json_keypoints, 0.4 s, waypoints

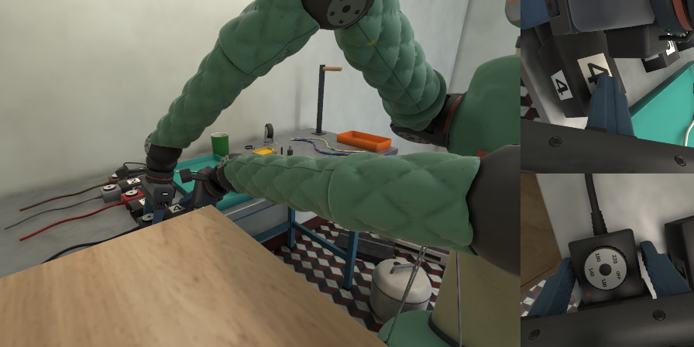R 764 -566 24, 32 -1 -95, -3 -100 0, 66. L 671 -553 62, 36 -74 -56, -56 -66 51, 0. Camera 903 111 424, -55 -74 -39, -80 60 -3
{"right": {"points": [725.8, -565.0, 137.4, 765.0, -523.2, 23.5, 762.5, -609.5, 23.6]}, "left": {"points": [627.8, -464.1, 129.1, 665.7, -559.9, 66.8, 676.9, -546.8, 56.6]}}

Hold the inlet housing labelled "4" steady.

{"right": {"points": [729.0, -566.4, 142.2, 768.3, -524.8, 28.2, 765.5, -611.2, 28.5]}, "left": {"points": [627.2, -465.2, 131.6, 664.7, -559.4, 66.5, 675.8, -545.7, 56.3]}}
